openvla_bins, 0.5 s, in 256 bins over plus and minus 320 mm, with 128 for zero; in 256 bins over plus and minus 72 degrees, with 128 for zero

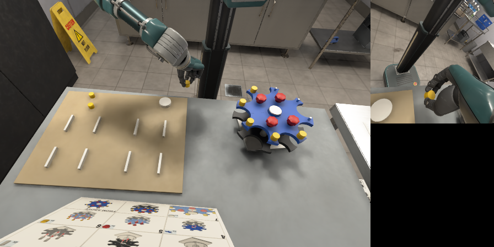R 6 -162 703, -4 59 80, 62 -62 49, 12, tips 15 30 124, 24 55 125, 6 60 125, -10 41 57, -22 41 51. Base. Camera 611, 4 -59 -81

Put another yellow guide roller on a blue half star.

186 125 116 128 128 128 0 128 128 128 128 128 128 128 128 128 128 129 128 128 128 128 128 128 128
